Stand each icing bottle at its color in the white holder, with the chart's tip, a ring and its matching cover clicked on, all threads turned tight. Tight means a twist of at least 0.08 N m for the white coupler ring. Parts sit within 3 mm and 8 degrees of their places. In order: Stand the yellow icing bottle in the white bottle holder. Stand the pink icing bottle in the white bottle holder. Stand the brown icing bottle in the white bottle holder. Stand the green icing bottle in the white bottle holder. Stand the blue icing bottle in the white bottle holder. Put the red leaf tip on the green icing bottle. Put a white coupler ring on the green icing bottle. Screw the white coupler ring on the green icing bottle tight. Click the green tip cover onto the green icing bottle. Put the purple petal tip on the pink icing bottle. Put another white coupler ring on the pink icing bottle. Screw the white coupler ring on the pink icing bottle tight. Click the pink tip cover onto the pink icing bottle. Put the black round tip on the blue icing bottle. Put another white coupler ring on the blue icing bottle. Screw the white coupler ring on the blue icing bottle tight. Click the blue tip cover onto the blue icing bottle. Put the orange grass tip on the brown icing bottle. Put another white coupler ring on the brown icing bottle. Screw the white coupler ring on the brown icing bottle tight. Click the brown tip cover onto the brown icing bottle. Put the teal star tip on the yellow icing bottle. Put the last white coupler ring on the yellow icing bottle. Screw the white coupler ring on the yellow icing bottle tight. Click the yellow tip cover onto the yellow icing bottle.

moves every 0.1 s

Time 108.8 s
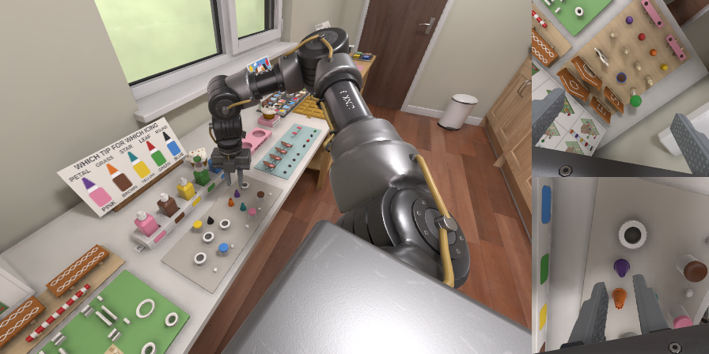C542 R474626381500600500600500494027e530532376 L376558223500600500515500401110e394485162

hold
hold
hold
R501506500
R502514500
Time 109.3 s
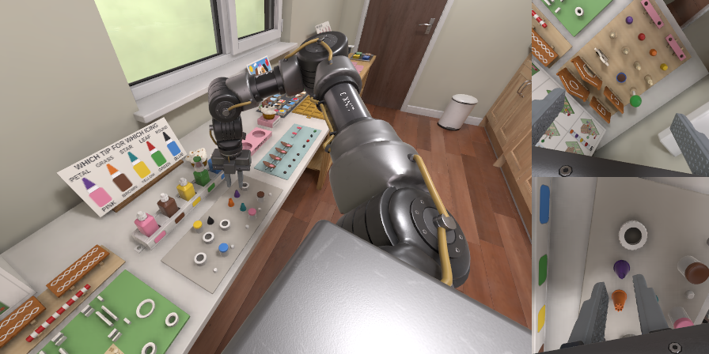C542 R474627381500600500600500494027e530533376 L376559223500600500515500401110e394485162

R502522500
R501524501
R500522500e498517503
R500517500e500517503
R500510500
